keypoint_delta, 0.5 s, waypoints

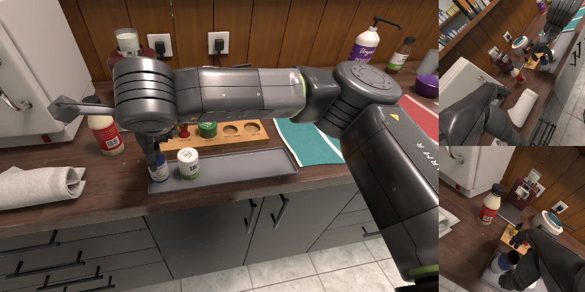R -136 327 316, -8 100 -2, -20 0 98, 66, tips 15 6 124, 24 88 125, 7 88 125, -10 40 66, -21 39 59. L -390 177 158, 0 100 0, -28 0 -96, 96, tips 15 12 123, 21 -106 124, 4 -106 125, -13 -107 122, -28 -104 102. Base. Head -11 39. Camera 1330, 1 70 72, 100 -2 0

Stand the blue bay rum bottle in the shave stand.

R499527500501499496499499505t500500500i500500500m500500500r500499500l500500500 L500500500 B500500500
